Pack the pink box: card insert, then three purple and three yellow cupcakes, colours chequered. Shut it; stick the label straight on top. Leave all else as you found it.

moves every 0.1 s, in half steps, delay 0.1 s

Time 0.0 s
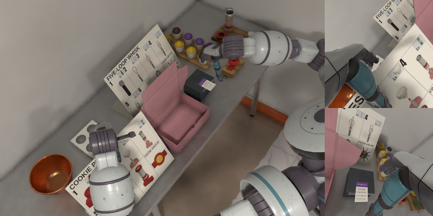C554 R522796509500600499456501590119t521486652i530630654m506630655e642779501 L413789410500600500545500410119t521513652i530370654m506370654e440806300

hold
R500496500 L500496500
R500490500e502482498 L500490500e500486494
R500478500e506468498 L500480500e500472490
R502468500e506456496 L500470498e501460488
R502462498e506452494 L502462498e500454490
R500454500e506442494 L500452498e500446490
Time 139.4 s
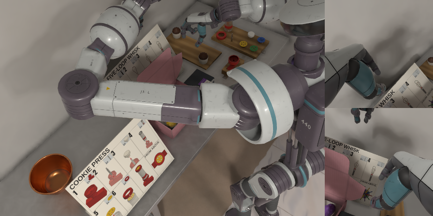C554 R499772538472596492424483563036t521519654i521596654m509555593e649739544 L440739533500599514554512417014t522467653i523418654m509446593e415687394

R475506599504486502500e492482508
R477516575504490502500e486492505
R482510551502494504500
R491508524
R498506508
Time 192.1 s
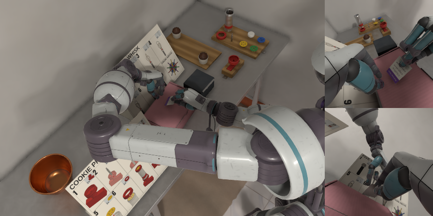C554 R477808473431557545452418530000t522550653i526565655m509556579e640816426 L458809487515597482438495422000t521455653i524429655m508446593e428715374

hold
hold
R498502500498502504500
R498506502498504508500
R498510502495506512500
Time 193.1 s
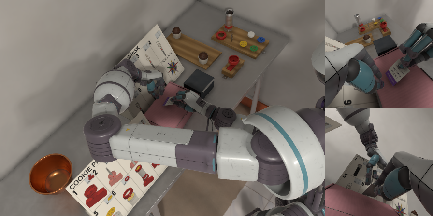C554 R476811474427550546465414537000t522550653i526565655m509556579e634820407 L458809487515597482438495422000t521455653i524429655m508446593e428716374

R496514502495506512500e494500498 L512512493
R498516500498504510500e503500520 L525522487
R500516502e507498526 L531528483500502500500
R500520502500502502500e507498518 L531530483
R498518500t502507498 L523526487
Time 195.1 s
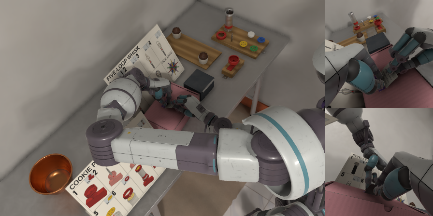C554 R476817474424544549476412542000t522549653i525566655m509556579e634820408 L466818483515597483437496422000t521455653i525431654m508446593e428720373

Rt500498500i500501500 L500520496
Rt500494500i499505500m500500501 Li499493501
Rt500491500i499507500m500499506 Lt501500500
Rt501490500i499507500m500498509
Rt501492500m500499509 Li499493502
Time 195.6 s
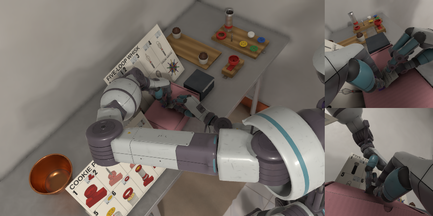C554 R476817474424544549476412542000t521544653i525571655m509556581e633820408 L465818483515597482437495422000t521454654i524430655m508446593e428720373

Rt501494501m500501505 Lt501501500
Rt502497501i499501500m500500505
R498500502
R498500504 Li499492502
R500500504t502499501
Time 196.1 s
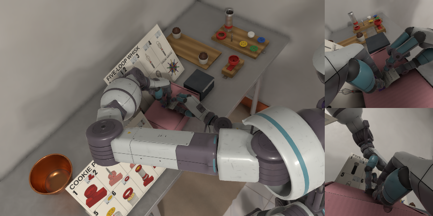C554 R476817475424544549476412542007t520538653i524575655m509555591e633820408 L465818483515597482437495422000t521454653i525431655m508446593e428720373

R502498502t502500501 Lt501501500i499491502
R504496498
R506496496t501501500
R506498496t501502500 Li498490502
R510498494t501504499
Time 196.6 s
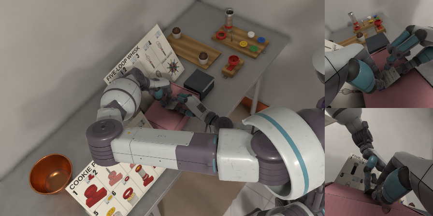C554 R476816474424544549476412542009t522536654i524575655m509554592e634820407 L465818483515597483437496422000t521455653i525431655m508446593e428720373

R512498493t501505499
R514498491 Li498490503
R515498489t501506498 Li498489503
R515496489t501507498
R513496487t501507498 Lt499500500
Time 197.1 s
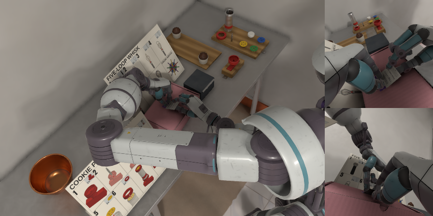C554 R479817473424543549476412541008t521537654i524575655m509554592e637820407 L466818483515597482437496422000t523455653i525431655m508446593e428720373

R515496487
R517496487t501507498 Li497488503
R519496487 Lt499500500i497488502
R519496487t502506498
R519498487t501501500 Li497488502
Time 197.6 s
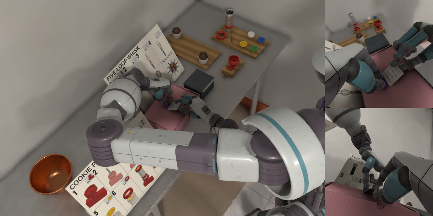C554 R482816471424543549476412541003t521541653i524575655m509554592e640820405 L466818483516597483437496422000t522455653i524430655m508446593e428720373

R514498491t500497501 L498520498
R514500491
R512502493
hold
hold
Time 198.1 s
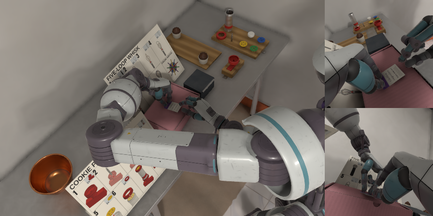C554 R486815468424544549476412542003t522541653i524575655m509554592e644821401 L466818483515597483437496422000t522455653i524429655m508446593e428720372

hold
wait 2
R498504504
R496504506
hold
hold
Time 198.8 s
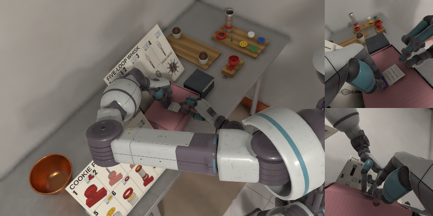C554 R486815468424543549476412541003t522541653i524575655m509554592e644821402 L466818483515597483437496422000t522455653i524429655m508446593e428720372

hold
R499502512498498492500e498500496 L498518498
R499500520499496486500e496500498 L498516498
R499494526499494482500e501498520 L500512498
R497492528499492480500e513492569 L500512500
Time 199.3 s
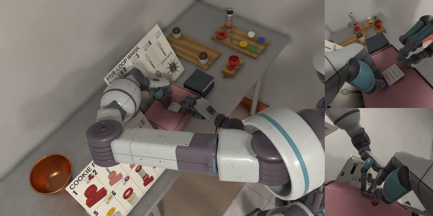C554 R486815470426547548472414542003t522541653i524575655m509554592e644821402 L466818483515597483437496422000t522455653i524428655m508446593e428720372

R496488534497492474500e524478627 L500510500
R498492540497490468500e528458669 Li498491501
R496494542496488466500e522444681 Li498492501
R492500538494488466500e506436666
R487504529491492470500e492442632
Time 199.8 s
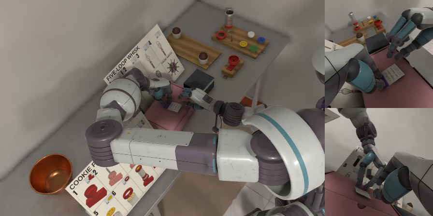C554 R486814478435563542450423539003t522541653i524575655m509554592e648814431 L466818483515597482437496422000t521455653i524427655m508446593e428720372

R481506521491496478500m500500501 Li498493502
R481514511491498484500
R488516505 Li498494501
R496512504
Li499495501
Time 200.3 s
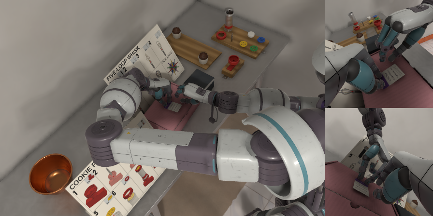C554 R483816483446576536436435541003t522541653i524575655m509554593e644805451 L466818483515597482437496422000t521455653i524427656m508446593e428720372

R500504502498500500500 Li499496501
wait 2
R498502500 Li499496501
Li499497501
hold
R500502498
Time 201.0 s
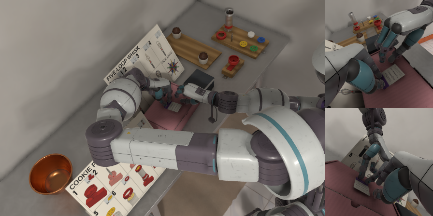C554 R483817483446577535436436542003t522541653i524575655m509554593e644805451 L466818483515597483437496422000t521455653i524428655m508446593e428720372

Li499497501
hold
Li499498501
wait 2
R498504500
R496504496
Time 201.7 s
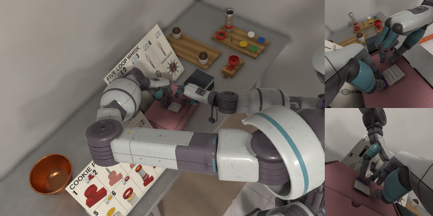C554 R483817482446577535436436542003t522541653i524575655m509554593e644805451 L466818483515597483437496422000t521455653i524429656m508446593e428720372

R494504494 Li499498500
R492504492
R492502494
R494502494 Li499498500
R496500496
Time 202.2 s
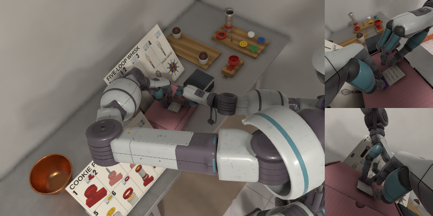C554 R482818481446577535436436542003t522541653i524575655m509554593e643806450 L466818483515597483437496422000t521455653i524429655m508446593e428720372

R496502496
R496500496
R496502496 Li499499500
hold
R498502498
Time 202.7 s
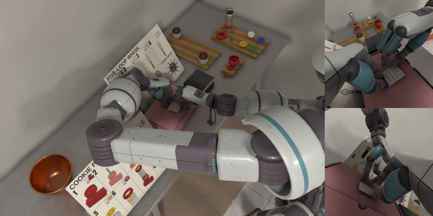C554 R481817480446576535436436542003t522541653i524575655m509554593e642806449 L466818483515597483437496422000t521455653i524428655m508446593e428720372

hold
R498502500 Li499500500
hold
hold
hold
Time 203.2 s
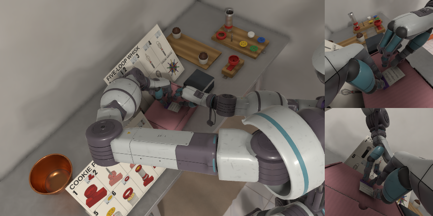C554 R481818479446577535436436542003t522541653i524575655m509554593e642806449 L466818483515597483437496422000t521455653i524428655m508446593e428720373

R502494496t500496500i500504500
R506486492t500493500i499507500
R509482488t500490500i499510500
R511482486500500498500t500489500i499511500 Li500501501
R513488481498500496500t500488500i499511500e510494508
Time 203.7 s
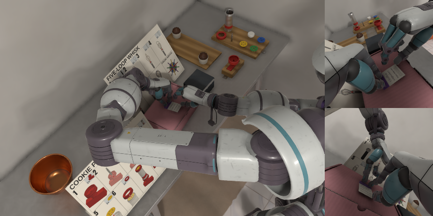C554 R482815478446577535436436542015t521533653i523583655m509554593e643806449 L466818483515597483437496422000t521455653i524428655m508446593e428720373

R515492477t500488500i499511500e512496507
R517496475496500496500t500488500i499511500
R517500475496500496500t500488500i499511500
R517500477498500496500t500490500i500510500 Li500499499
R515504475498500496500
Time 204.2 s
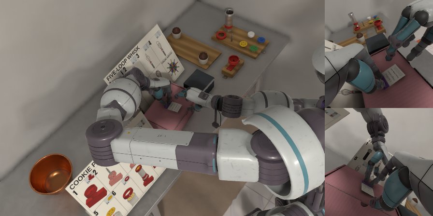C554 R487813472449579534434439543041t521516653i521600655m509554593e646806449 L466818483515597483437496422000t521455653i524430656m508446593e428720373

R513508479498500496500i500503500
R509512480
R503516486498500498500
R498520492
R496520496
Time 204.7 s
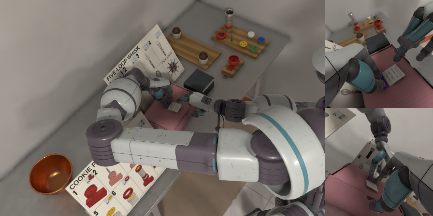C554 R490815467450580533433441544048t521511653i521605655m509554593e648807447 L466818483515597483437496422000t521455653i524429655m508446593e428720373

R496520498
R494520500e498500500
R494520502e498500502
R494520500e498502498
R496520498e498504492 Li500501500
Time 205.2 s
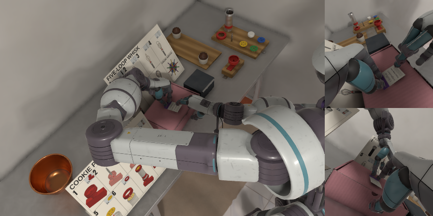C554 R488820466451581533433441544048t521511653i521605655m509554593e648808445 L466818483515597483437496422000t521455653i524429655m508446593e428720373

R496518500e498504492
R496516502e498502494
Re498502496
R498504500
Li500501500
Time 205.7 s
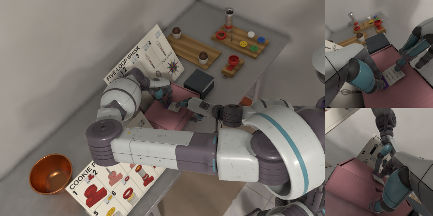C554 R488824466451581533433441544048t521511653i521605655m509554593e648809444 L466818483515597483437496422000t521455653i524429655m508446593e428720373

hold
hold
hold
R498506502 Li500501500
R498514502
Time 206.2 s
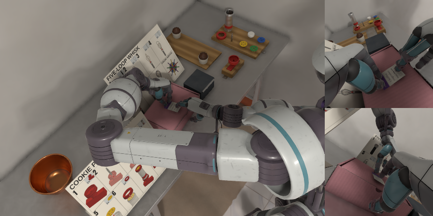C554 R488824466451581533433441544048t521511653i521605655m509554593e648809444 L466818483515597483437496422000t521455653i524429655m508446593e428720373

R500518500
R500518500
R500516500
R498516500
hold
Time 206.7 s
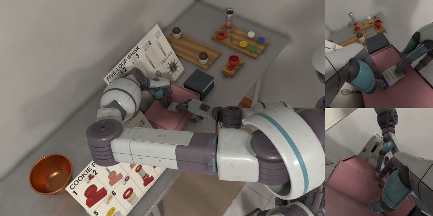C554 R488828466451581533433441544048t521511653i521605655m509554593e648810442 L466818483515597483437496422000t521455653i524429655m508446593e428720373

hold
hold
hold
R498504500
hold
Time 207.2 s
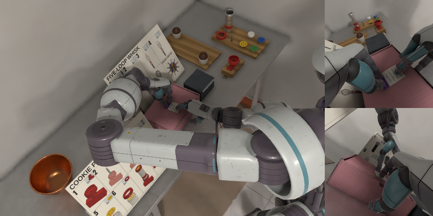C554 R488829466451581533433441544049t521511653i521606655m509554593e648810441 L466818483515597483437496422000t521455653i524429655m508446593e428720373

R498504498
R496504498i500498499
R496504496
Ri501497500
R496502496
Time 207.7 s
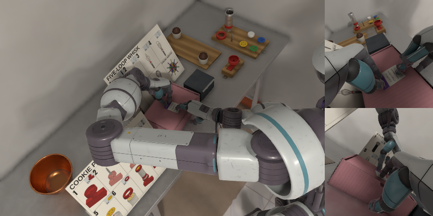C554 R487829466450580533433441544049t521511653i521607654m509554593e648810440 L466818483515597483437496422000t521455653i524429655m508446593e428720373

hold
R494502496i501496500
hold
hold
Ri501497501
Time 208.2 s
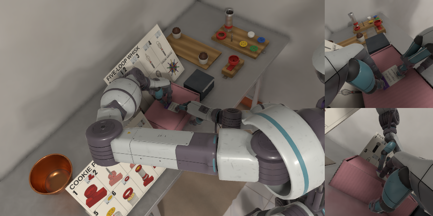C554 R487829465450580533433440544049t521511653i521605655m509554593e647811440 L466818483515597483437496422000t521455653i524429655m508446593e428720373

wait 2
R506488498 L504510492
R518472497 L513510489e498492500
R534452506 L519510485
R549442516i500501500e544474540 L523510485i499498500
R563436529i499502499 L527510483
R568438535 L527510485i499497501
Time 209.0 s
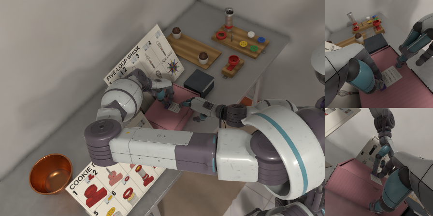C554 R493821466451581533433441544047t521511653i522603655m509554593e652808444 L469818481515597483437496422000t519454653i525431655m508446593e428718372

R570438537 L525510485t502500500
R568438537i500501500e564456549 L525508483t503500500
R562442535e558456547 L523508483i499496501
R553452530e550460536 L525510483t501500500
R539464522e537470524 L523508485t499500500
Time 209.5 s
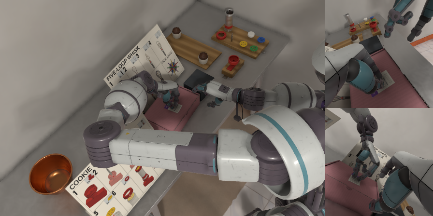C554 R510805474451581533433441544049t521511653i521605654m509554593e668798455 L475819478515597483437496422000t522455653i524431655m508446593e427717370

R527474517e527478517 L523508487i499495501
R516488509e514490509 Li499495501
Re504496502 L506508494
Li499494501
hold
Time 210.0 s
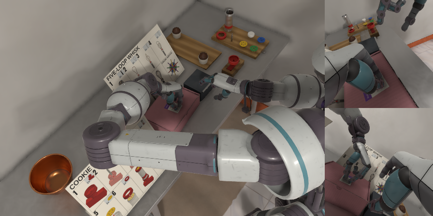C554 R517799478451581532433441544049t521511653i521605654m509554593e675794459 L479819476515597483437496422000t521454653i524431654m508446593e427717369

hold
Li499496501
Lt500496499i500502500m500500499
Lt501493498i501506498m500501496
Lt501491497i501508497
R502500502 Lt500503501i500498501m500500501
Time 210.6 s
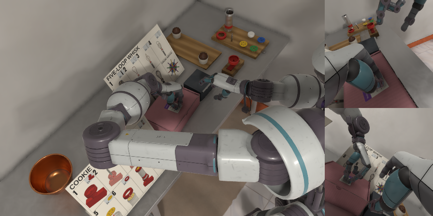C554 R516799478451581533433441544049t521511653i521605654m509554593e675794459 L479819476515597482437496422000t522450652i525432654m508446591e427717369

Lt499506502i499496502
Lt499507502
Lt499506502i499496502
R498502500 L500496500t500510501i499491501
L498478498t500514501i498486501
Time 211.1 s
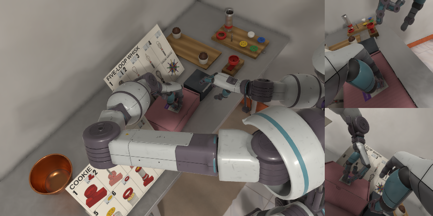C554 R517799478451581533433441544049t521511653i521605654m509554593e675793459 L479819476515597482437495422000t521454653i525432654m508446593e427717369

L496450496t500514500i498482500
L492422494i499488500e491462476
L493406486t500508500i499491500e489456467
L489398481t500508500i499493500e490456461
L487400479t500510500i498491500e492460460
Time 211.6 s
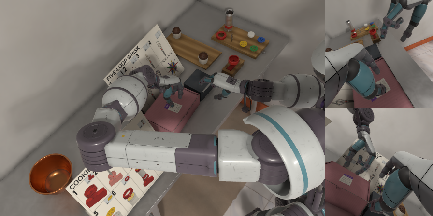C554 R517799478451581533433441544049t521511653i521605654m509554593e675794459 L478803474515597483437495422021t521471654i523412655m508446593e425710364

L487408481t500511500i499490500e496464464
R500502500 L489426485t500511500i499489500
L490446490t500509500
L496470492
L498486498
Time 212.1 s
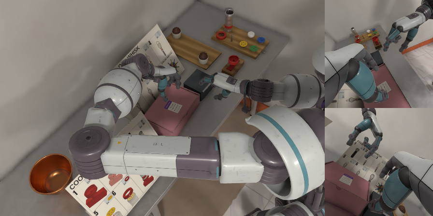C554 R517799478451581533433441544049t521511653i521605654m509554593e675793459 L475784470515597482437495422043t521486654i521398655m508446593e424703355

hold
L500500500
hold
hold
hold
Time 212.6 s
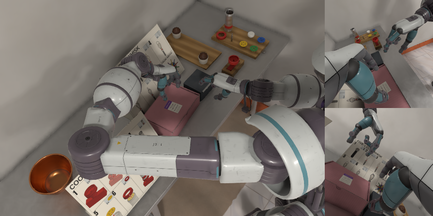C554 R517799478451581533433441544049t521511653i521605654m509554593e675793459 L475782470515597482437495422045t521487654i521398655m508446593e424702354

hold
hold
hold
hold
hold
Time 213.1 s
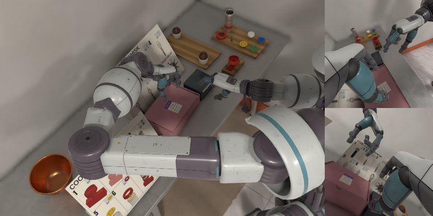C554 R517799478451581533433441544049t521511653i521605654m509554593e675793459 L475782470515597482437495422045t521487654i521398655m508446593e424702355

hold
hold
hold
hold
hold
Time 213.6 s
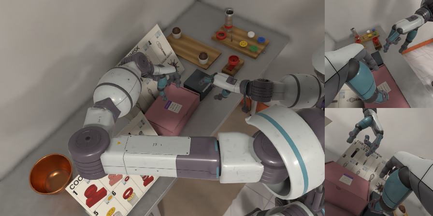C554 R517799478451581533433441544049t521511653i521605654m509554593e675793459 L475782470515597482437495422045t521487654i521398655m508446593e424702355

done
